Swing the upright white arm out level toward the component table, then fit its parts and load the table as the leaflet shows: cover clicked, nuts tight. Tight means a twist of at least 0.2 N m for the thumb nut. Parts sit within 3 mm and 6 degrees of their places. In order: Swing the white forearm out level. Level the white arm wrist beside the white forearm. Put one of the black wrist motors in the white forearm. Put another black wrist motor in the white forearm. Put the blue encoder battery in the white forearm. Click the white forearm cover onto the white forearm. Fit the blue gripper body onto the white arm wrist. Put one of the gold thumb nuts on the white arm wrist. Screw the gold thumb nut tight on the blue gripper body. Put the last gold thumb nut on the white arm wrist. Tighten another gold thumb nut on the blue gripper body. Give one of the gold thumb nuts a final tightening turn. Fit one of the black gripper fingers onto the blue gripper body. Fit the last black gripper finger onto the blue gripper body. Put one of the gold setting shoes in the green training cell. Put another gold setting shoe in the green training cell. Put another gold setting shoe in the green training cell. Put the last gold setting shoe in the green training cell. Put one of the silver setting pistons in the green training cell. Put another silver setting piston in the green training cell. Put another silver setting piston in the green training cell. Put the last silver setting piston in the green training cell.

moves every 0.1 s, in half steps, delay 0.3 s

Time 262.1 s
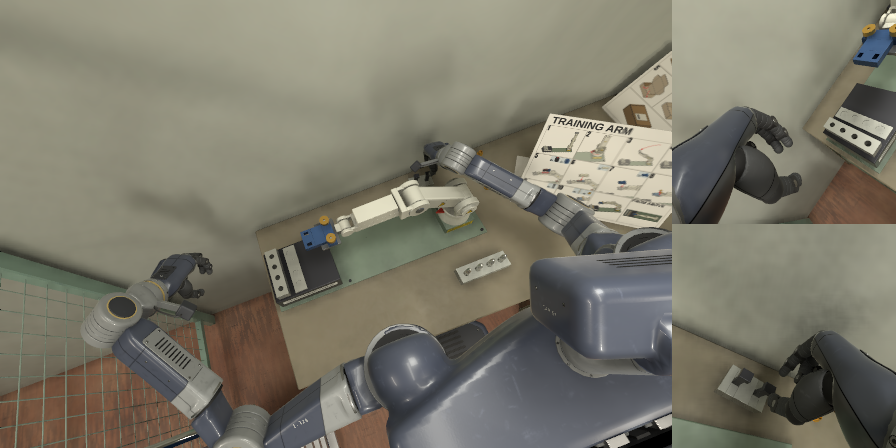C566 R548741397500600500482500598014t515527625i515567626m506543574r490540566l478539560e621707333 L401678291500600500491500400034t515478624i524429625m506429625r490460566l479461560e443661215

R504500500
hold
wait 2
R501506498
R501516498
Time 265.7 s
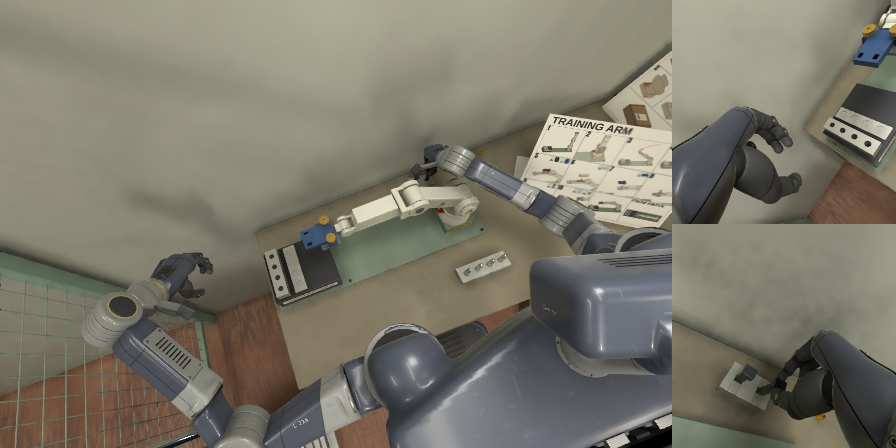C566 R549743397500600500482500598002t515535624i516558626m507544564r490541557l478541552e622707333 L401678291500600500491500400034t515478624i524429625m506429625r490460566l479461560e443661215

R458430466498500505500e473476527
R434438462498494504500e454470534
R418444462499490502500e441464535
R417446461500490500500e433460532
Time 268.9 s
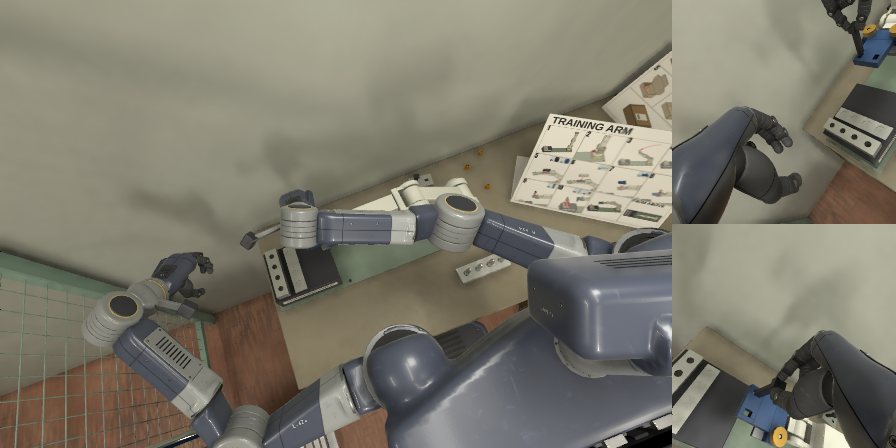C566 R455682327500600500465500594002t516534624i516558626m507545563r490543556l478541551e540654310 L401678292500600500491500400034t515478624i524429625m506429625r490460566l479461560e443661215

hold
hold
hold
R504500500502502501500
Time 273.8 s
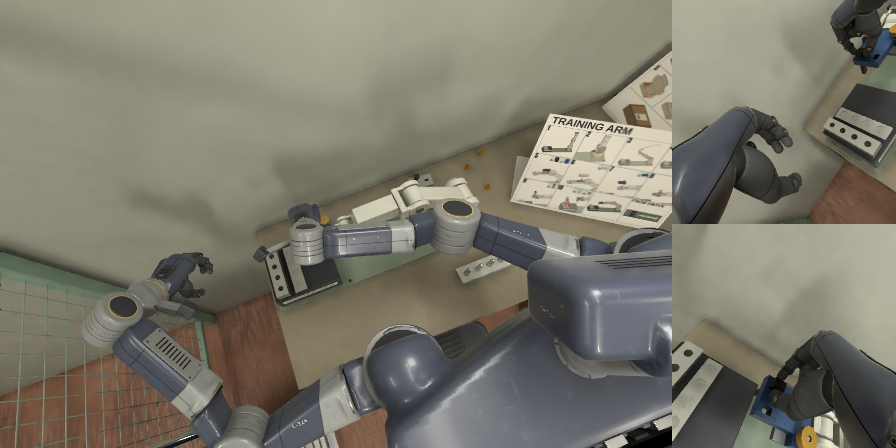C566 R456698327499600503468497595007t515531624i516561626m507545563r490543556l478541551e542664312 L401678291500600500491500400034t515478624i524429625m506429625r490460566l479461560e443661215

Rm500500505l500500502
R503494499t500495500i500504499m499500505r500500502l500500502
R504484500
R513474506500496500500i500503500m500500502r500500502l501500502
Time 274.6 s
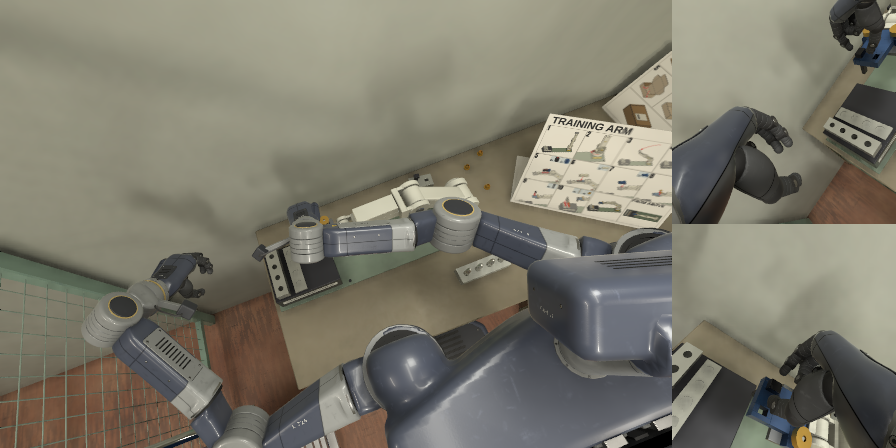C566 R457695328499600503466496594017t515524624i515569625m506543573r490540564l479539558e544663316 L401678291501600500491500400034t515478624i524429625m506429625r490460566l479461560e443661215

R586496568499468497500e585532584
R582504567502466496500e590530573
R579514570502464495500e588530559
R573520572502464495500
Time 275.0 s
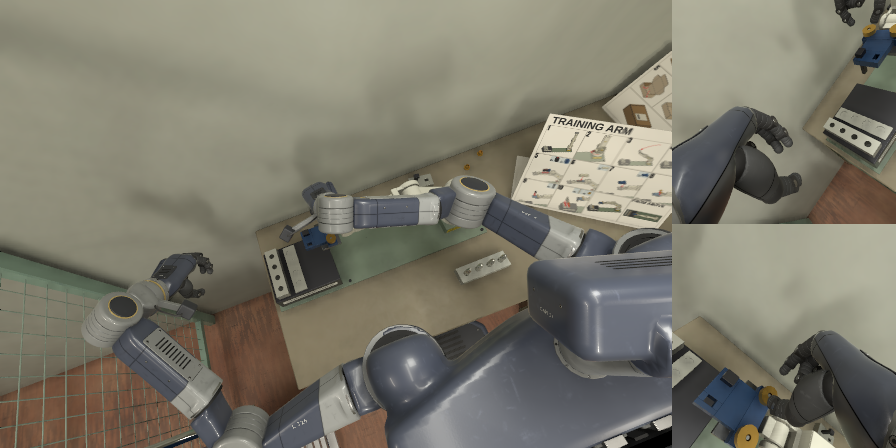C566 R469691339499600503451497587017t515524624i515570626m506543574r490540566l478539559e555669330 L401678292501600500491500400034t515478624i524429625m506429625r490460566l479461560e443661215

R572524574504464495500
R573530572504464495500
R576536566504464495500
R577540558504464495500
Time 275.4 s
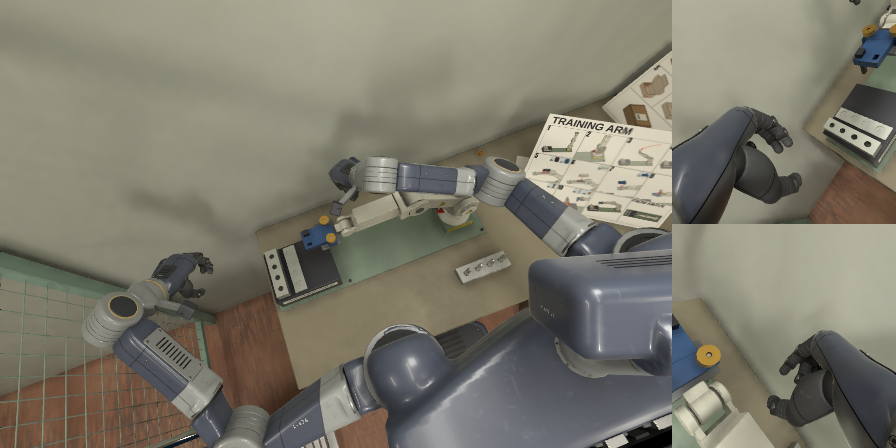C566 R487695356502600505427498569017t515524624i515570626m506543574r490540566l478539559e580678346 L401678291501600500491500400034t515478624i524429625m506429625r490460566l479461560e443661215

R578546550503464497500e584536502
R579552544503464497500e583536495
R580556542503464497500e577536488
R578558541503464497500e568534484
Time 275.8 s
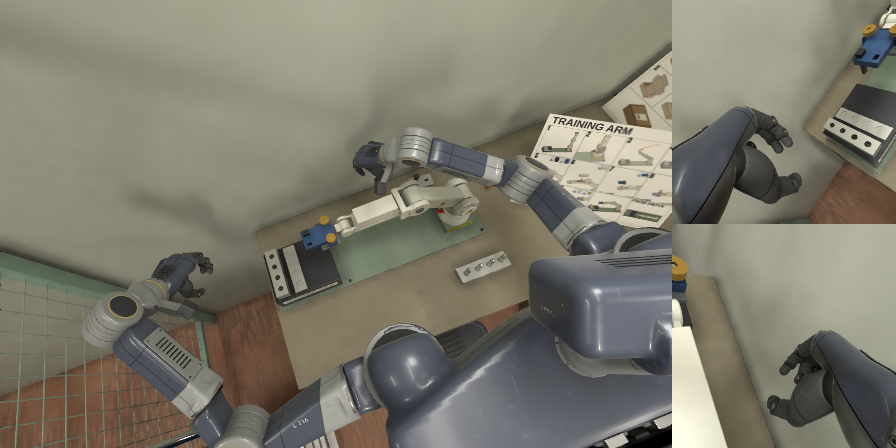C566 R503703371503600509411499546017t515524624i515570626m506543574r490540566l478539559e598686348 L401678291500600500491500400034t515478624i524429625m506429625r490460566l479461560e443661215

R574566541503464499500e556532481
R566572543503464499500
R563578545503464499500
R559578544501464498500
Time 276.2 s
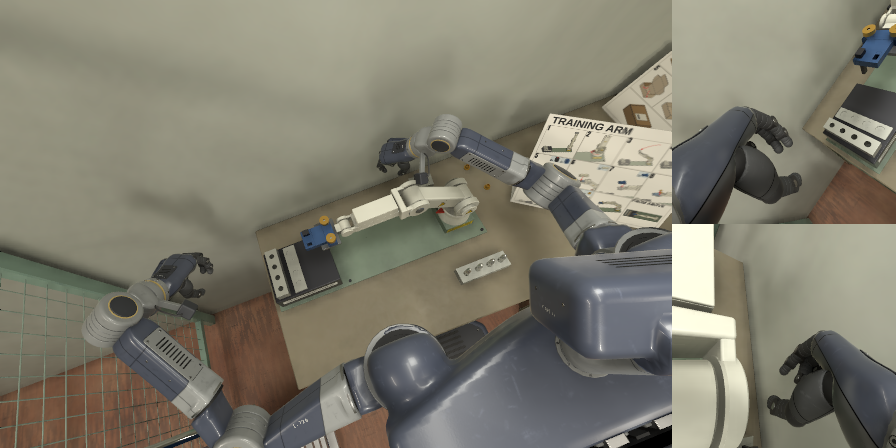C566 R518714379502599512403499524017t515524624i515570626m506543574r490540566l478539559e611692346 L401678291500600500491500400034t515478624i524429625m506429625r490460566l479461560e443661215

R557576540500466500500
R546562534502472501500
R533542523503480499500
R521522512503488499500
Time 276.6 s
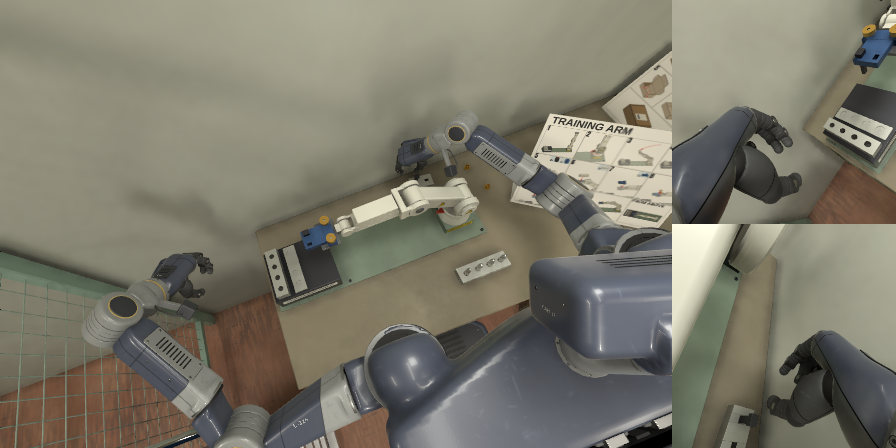C566 R533733390499599513400500494017t515524624i515570626m506543574r490540566l478539559e618698341 L401678291500600500491500400034t515478624i524429625m506429625r490460566l479461560e443661215

R509508504
R504502500500500500500
hold
hold
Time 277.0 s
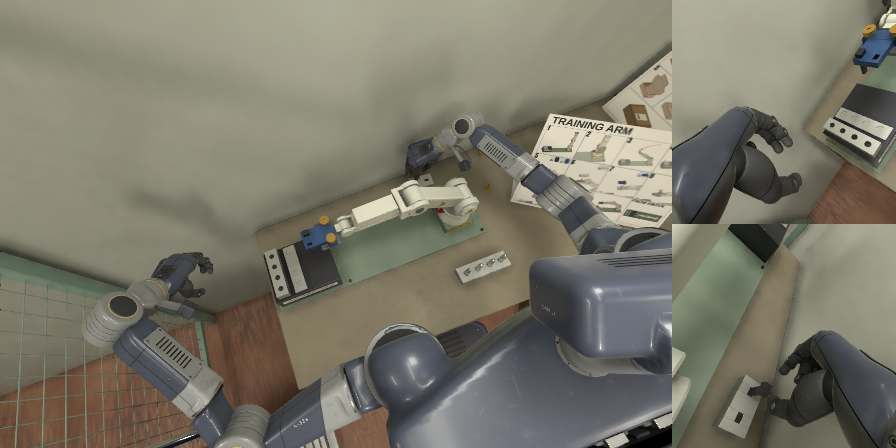C566 R539741395497599514402500481017t515524624i515569626m506543574r490540566l478539559e618698341 L401678291500600500491500400034t515478624i524429625m506429625r490460566l479461560e443661215

hold
hold
R501498498
hold
R501498498
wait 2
R500508500
R500516500
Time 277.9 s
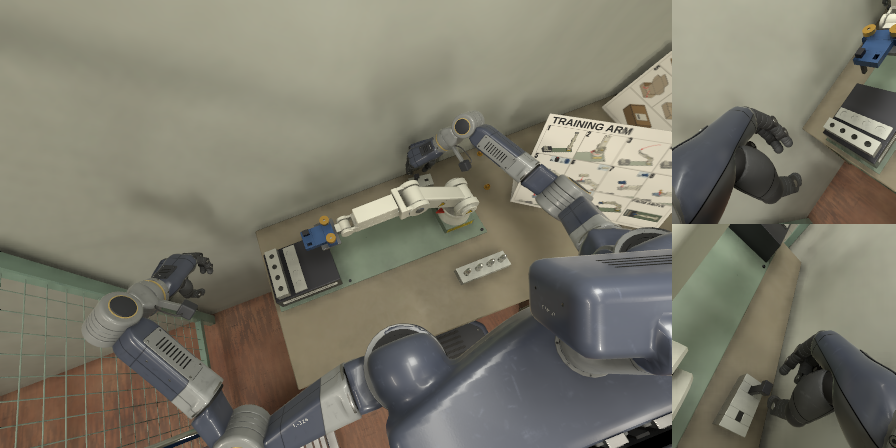C566 R539741395497599514402500481017t515524624i515569626m506543574r490540566l478539559e618698341 L401678291500600500491500400034t515478624i524429625m506429625r490460566l479461560e443661215

R503524499
R503528499
R503524499500498500500
R503516499
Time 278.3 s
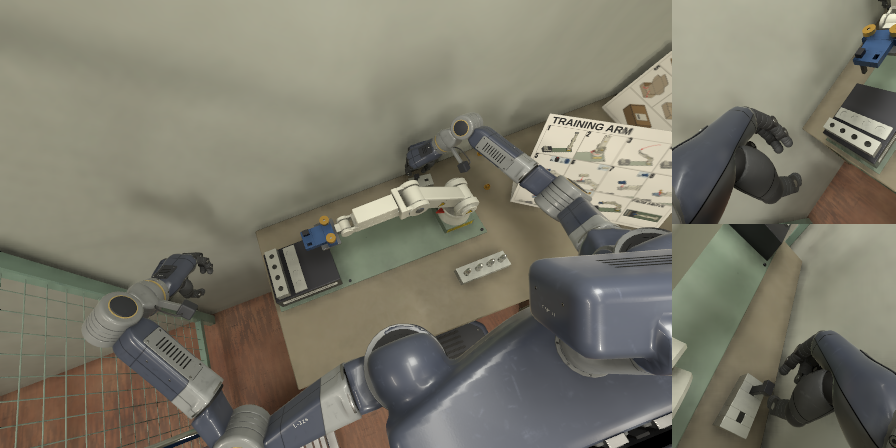C566 R538744395497599514402500481017t515524624i515569626m506543574r490540566l478539559e617699341 L401678291500600500491500400034t515478624i524429625m506429625r490460566l479461560e443661215

hold
hold
Rt500504500i500495500
Rt500505500i500494500
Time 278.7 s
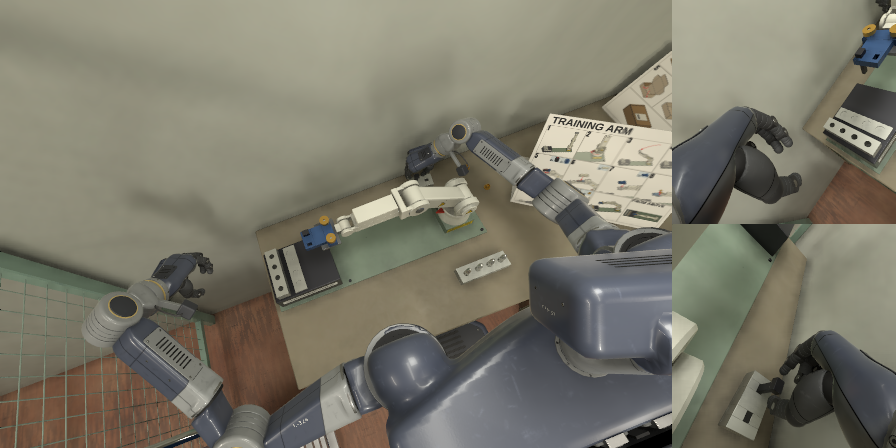C566 R538748395497599514402500481017t515524624i515570626m506543574r490540566l478539559e616700340 L401678291500600500491500400034t515478624i524429625m506429625r490460566l479461560e443661215

Ri500494500
Rt500504500i501494500
Rt500504500i501494500
Rt500504500i501494500
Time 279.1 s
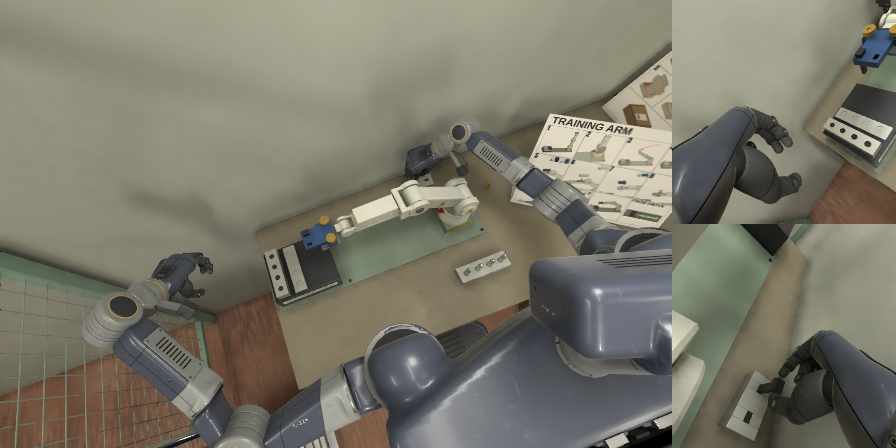C566 R538748395497599514402500481010t515529624i515564626m506543574r490540566l478539559e616700340 L401678291500600500491500400034t515478624i524429625m506429625r490460566l479461560e443661215

Rt500502500i500496499
Rt501507498i501492497m500500499r500500499l501500499
Rt501513496i502487495m500500497r500500497l501500497
Rt501515495i502487495
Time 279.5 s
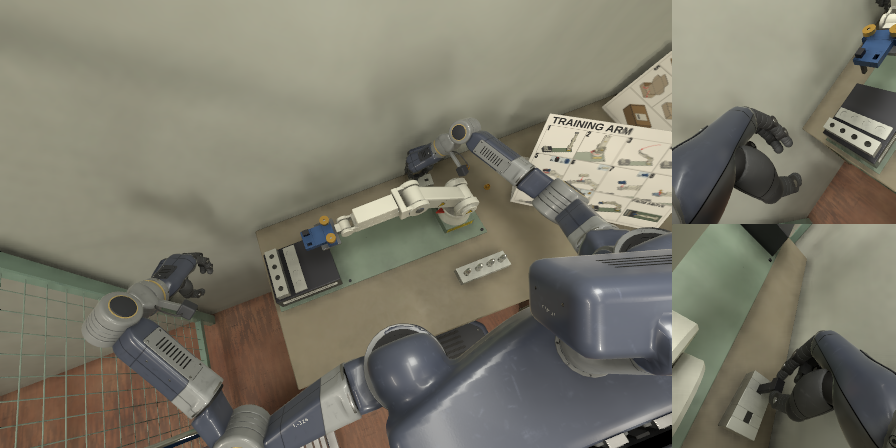C566 R538748395497599514402500481007t515530625i516560626m506543574r490540566l478539559e616700340 L401678291500600500491500400034t515478624i524429625m506429625r490460566l479461560e443661215

Rt501516495i502486495m500500497r500500497l501500497
Rm500500497r500500497l501501497
Ri502485495m500500497r500500497
Rm500500497r500500497l500500498
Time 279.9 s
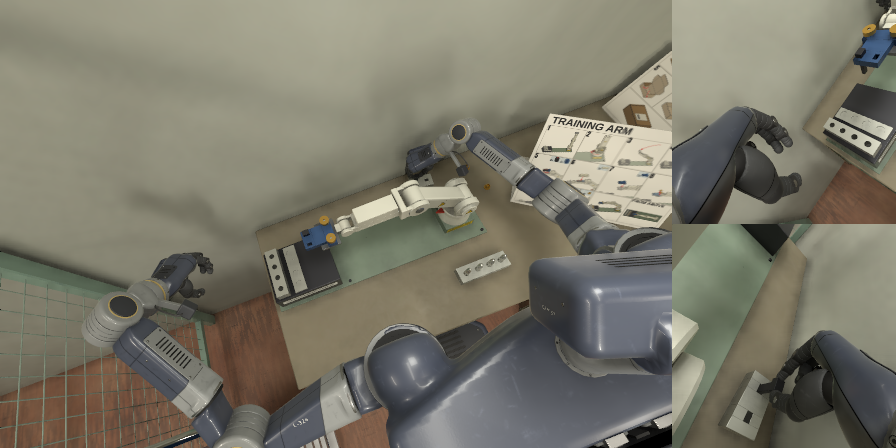C566 R538748395497599514402500481005t515531624i516559625m506544571r490540563l479539556e616700340 L401678291500600500491500400034t515478624i524429625m506429625r490460566l479461560e443661215

Rm500500497r500500497l500500498
hold
R503490499m500500497r499501498l500501498
R503478499e503488508
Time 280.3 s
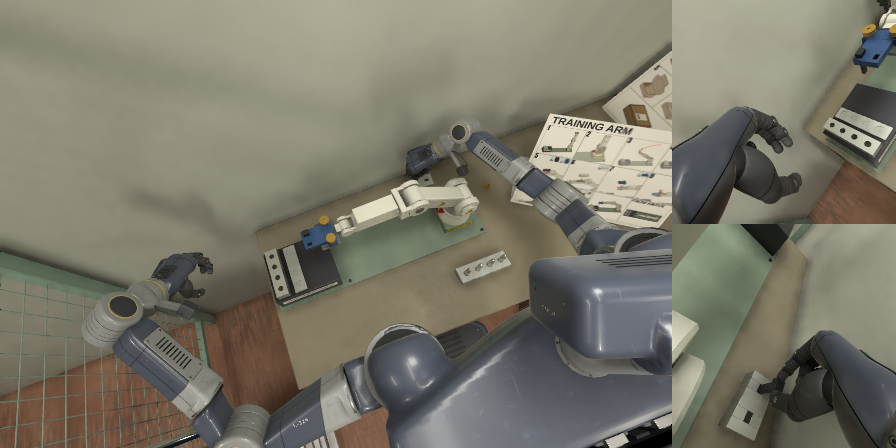C566 R538748395497599514402500481005t515531624i516559626m506544567r491540559l479539553e616700340 L401678291500600500491500400034t515478624i524429625m506429625r490460566l479461560e443661215

R501462498e506482511
R498448495m500501498r500501499l500501499
R486438483
R472432470500498500500
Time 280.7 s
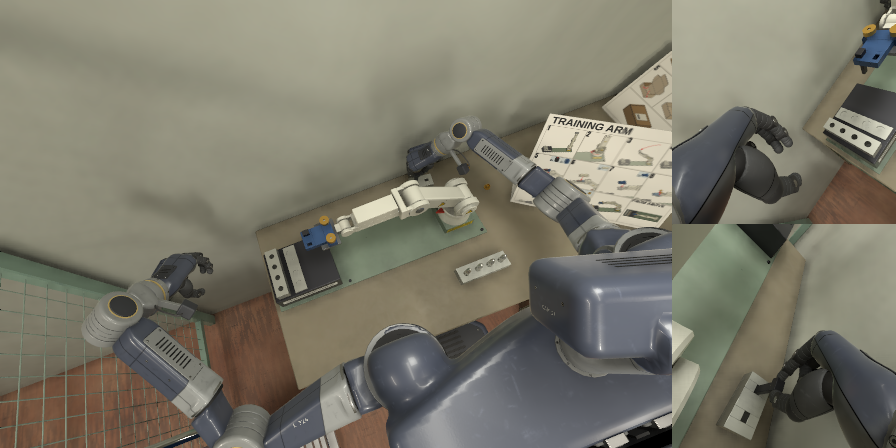C566 R538744395497599514402500481005t515531624i516559626m506544564r490541557l479540551e617698341 L401678292500600500491500400034t515478624i524429625m506429625r490460566l479461560e443661215

R458430457502496501500r500502499l500501500
R446430448502494501500
R444430444502494501500
R442428444502494501500e471470520
